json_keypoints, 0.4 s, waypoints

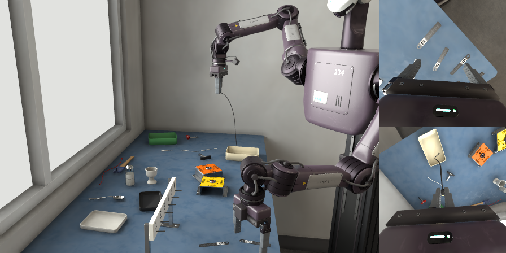R 212 -590 339, 1 0 -100, 81 58 1, 9. L 547 138 60, 0 0 -100, 0 100 0, 110. Base. Camera 1083 820 634, -43 -86 -28, -89 45 0
{"right": {"points": [211.1, -590.2, 459.1, 200.4, -598.8, 339.1, 223.7, -582.1, 339.2]}, "left": {"points": [547.0, 137.7, 179.7, 546.8, 202.9, 59.8, 546.8, 72.9, 59.6]}, "base": [0.0, 0.0, 0.000]}

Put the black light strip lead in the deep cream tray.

{"right": {"points": [249.4, -606.4, 384.8, 241.0, -612.2, 264.8, 257.4, -600.8, 264.8]}, "left": {"points": [548.5, 138.0, 178.9, 548.2, 203.2, 59.0, 548.2, 73.2, 58.8]}, "base": [0.1, 0.0, 0.001]}
